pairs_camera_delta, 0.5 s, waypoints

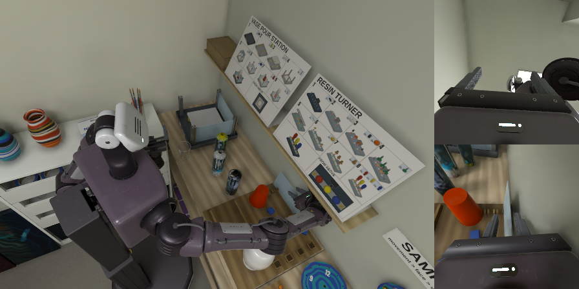R 379 231 1185, -31 -21 93, 90 -39 21, 36. L -270 -51 968, 9 -62 -78, -93 24 -29, 110. Base. Camera 1174, 9 -62 -78

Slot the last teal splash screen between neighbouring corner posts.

R: position x=-1 y=+8 z=+12 rotation rx=+0.5 ry=-0.5 rz=+0.0 grip=-36 | L: position x=+1 y=+0 z=+1 rotation rx=+0.0 ry=-0.1 rz=+0.1 | base forward=+0 left=+0 turn_left=+0.0
